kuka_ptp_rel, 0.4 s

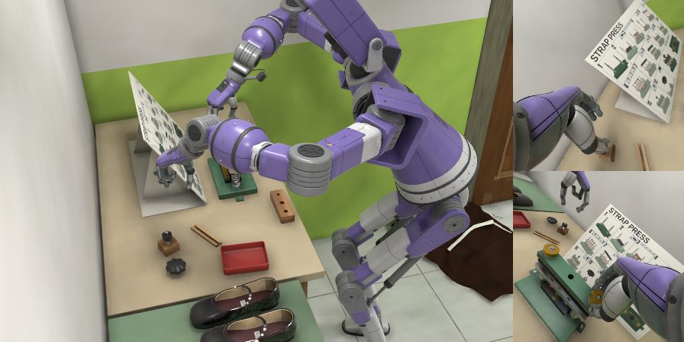R joints 136 54 -102 121 73 -56 44, 501 -108 160, -1 0 -100, 85 52 -1, 23, tips 15 27 124, 24 64 126, 7 66 125, -10 42 58. L joints 138 56 -104 98 84 -55 26, 601 220 183, 0 0 -100, -94 34 0, 43, tips 15 -18 124, 23 -76 125, 6 -76 125, -10 -40 66. Torso joints 366. Base. Camera 335 1490 1155, 4 -80 -59, -100 -2 -3

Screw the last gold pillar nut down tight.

R: PTP_REL {A1 -0.03, A2 -13.78, A3 0.51, A4 0.71, A5 -8.28, A6 -30.94, A7 53.05}
R: GRIP(8.8)
R: SET_ring({ring_x 0.0, ring_y 1.0, ring_z -0.5})
L: PTP_REL {A1 -0.21, A2 0.01, A3 -0.09, A4 -0.05, A5 -0.07, A6 0.19, A7 -0.02}
SET_torso({t1 1.4})
